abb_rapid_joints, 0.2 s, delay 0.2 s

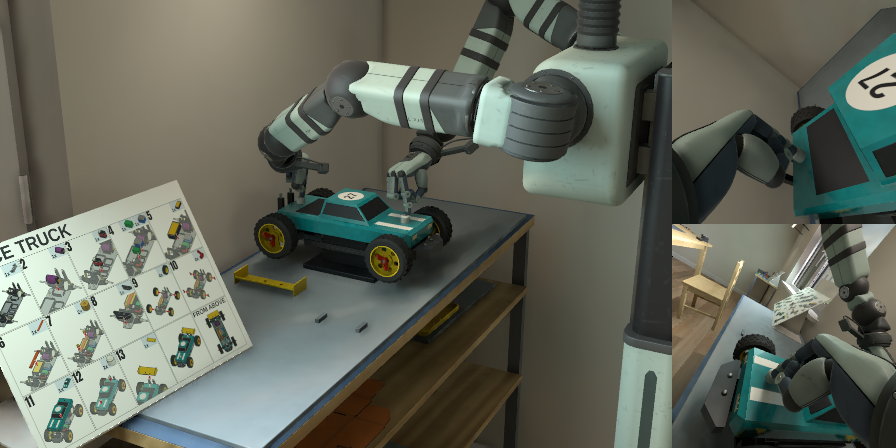R joints 118 26 15 117 -30 -8 -73, 389 -49 142, -16 37 -92, 41 87 27, 0, tips 18 37 67, 14 40 104, 5 37 63, -9 34 55. L joints 98 3 28 53 -24 -26 -60, 621 -42 142, 11 -25 -96, -31 91 -27, 0, tips 18 -37 67, 15 -39 104, 5 -36 62, -8 -34 56. Torso joints 777. Base. Camera -384 1565 772, 47 -81 -35, -87 -49 -1
T_ROB_R: MoveAbsJ [118.3,26.5,14.6,117.1,-29.9,-8.0,-73.3], vmax, fine, tool0;
T_ROB_R: g_MoveTo 0.0;
T_ROB_R: Set_thumb [17.9,37.1,67.4];
T_ROB_R: Set_index [14.5,39.9,104.4];
T_ROB_R: Set_middle [4.7,36.9,62.8];
T_ROB_R: Set_ring [-8.7,33.9,55.5];
T_ROB_L: MoveAbsJ [98.0,2.5,28.0,53.0,-24.3,-25.7,-59.5], vmax, fine, tool0;
T_ROB_L: g_MoveTo 0.0;
T_ROB_L: Set_thumb [17.7,-37.3,67.2];
T_ROB_L: Set_index [14.6,-39.3,104.3];
T_ROB_L: Set_middle [5.0,-36.3,62.5];
T_ROB_L: Set_ring [-8.5,-34.0,55.6];
Set_torso [777.3];
Set_base [0.0,0.0,0.0];

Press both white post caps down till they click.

T_ROB_R: MoveAbsJ [118.5,26.5,14.9,116.5,-29.5,-8.6,-72.7], vmax, fine, tool0;
T_ROB_R: Set_thumb [18.3,37.8,67.5];
T_ROB_R: Set_index [13.4,47.5,105.6];
T_ROB_R: Set_middle [4.7,36.6,62.9];
T_ROB_R: Set_ring [-8.7,33.9,55.3];
T_ROB_L: MoveAbsJ [96.9,2.3,28.6,50.4,-24.6,-27.2,-59.2], vmax, fine, tool0;
T_ROB_L: Set_thumb [18.3,-37.6,67.3];
T_ROB_L: Set_index [14.7,-37.3,103.1];
T_ROB_L: Set_middle [5.0,-36.2,62.4];
T_ROB_L: Set_ring [-8.5,-34.0,55.5];
Set_torso [774.2];
Set_base [-0.3,0.0,0.0];
